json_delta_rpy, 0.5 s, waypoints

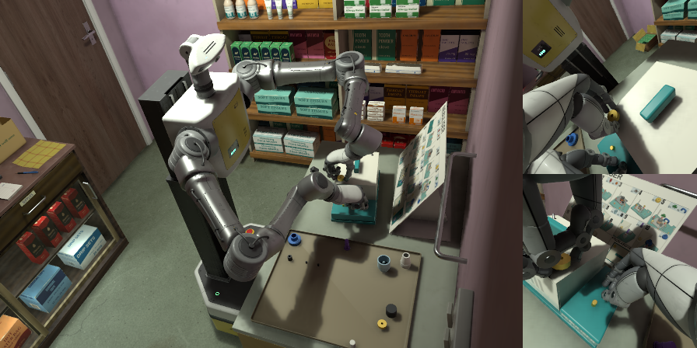R 549 -34 63, -2 30 -95, 93 36 10, 6, tips 17 40 134, 25 61 135, 7 62 135, -11 44 72. L 490 32 128, 0 0 -100, 99 -17 0, 25, tips 15 -30 134, 25 -70 135, 6 -71 135, -11 -43 65. Base. Camera 832 -1061 1168, -39 65 -65, 91 37 -18

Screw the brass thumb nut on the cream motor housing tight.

{"right": {"position": {"x": -0.7, "y": -0.2, "z": -13.9}, "rotation": {"roll": -0.2, "pitch": 1.3, "yaw": -0.2}, "grip": 0.13, "thumb": {"thumb_x": -0.4, "thumb_y": 0.3, "thumb_z": -0.1}, "index": {"index_x": 0.0, "index_y": 0.2, "index_z": 0.1}, "middle": {"middle_x": -0.2, "middle_y": 13.8, "middle_z": 6.7}, "ring": {"ring_x": 0.0, "ring_y": 0.0, "ring_z": 0.1}}, "left": {"position": {"x": 1.1, "y": 2.6, "z": -2.0}, "rotation": {"roll": 0.2, "pitch": -0.1, "yaw": 65.0}, "grip": 0.23, "thumb": {"thumb_x": 0.2, "thumb_y": -0.5, "thumb_z": -0.2}, "index": {"index_x": 0.0, "index_y": -0.1, "index_z": 0.0}, "middle": {"middle_x": 0.0, "middle_y": -0.5, "middle_z": 0.0}, "ring": {"ring_x": 0.0, "ring_y": 0.0, "ring_z": 3.0}}, "base": {"forward": 0.1, "left": 0.0, "turn_left": 0.0}}
